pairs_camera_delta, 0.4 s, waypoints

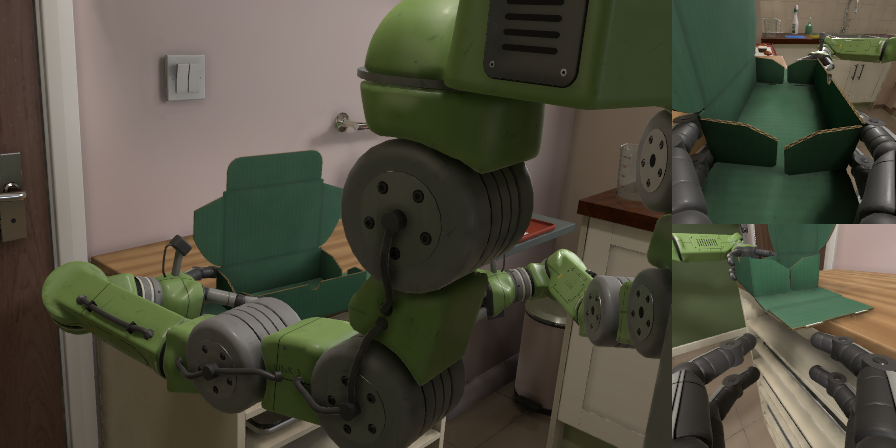R 162 139 1207, -97 18 -16, -21 -29 93, 50, tips 19 -33 146, 18 33 146, -18 33 147, -18 -33 147. L -140 114 1055, 75 7 65, 62 26 -74, 122, tips 18 67 147, 18 -71 144, -18 -73 144, -18 67 146. Base. Camera 1327, 5 -96 -29

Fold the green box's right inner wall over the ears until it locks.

R: position x=-24 y=+13 z=-14 rotation rx=+0.4 ry=-0.1 rz=-0.1 grip=-1 thumb thumb_x=+0 thumb_y=+0 thumb_z=+0 index index_x=+0 index_y=+0 index_z=+0 middle middle_x=+0 middle_y=+0 middle_z=+0 ring ring_x=+0 ring_y=+0 ring_z=+0 | L: position x=+0 y=+0 z=+0 rotation rx=+0.1 ry=+0.0 rz=-0.1 grip=-15 thumb thumb_x=+0 thumb_y=-22 thumb_z=+3 index index_x=+1 index_y=+31 index_z=+4 middle middle_x=+1 middle_y=+32 middle_z=+5 ring ring_x=+1 ring_y=-36 ring_z=+3 | base forward=+0 left=+0 turn_left=+0.0
